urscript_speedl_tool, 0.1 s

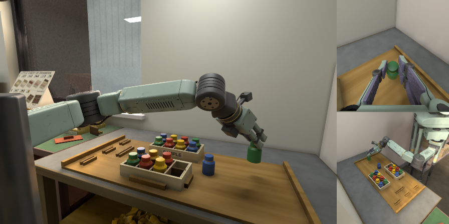R 270 169 521, 69 59 42, 52 0 -85, 27. Base. Camera 310, 0 17 99, 100 -2 0

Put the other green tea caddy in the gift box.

speedl(in_tool([-0.072, -0.118, -0.174, 0.20, -0.03, -0.15]), a=5)
rq_move(255)
set_base([0.000, 0.000, 0.00])
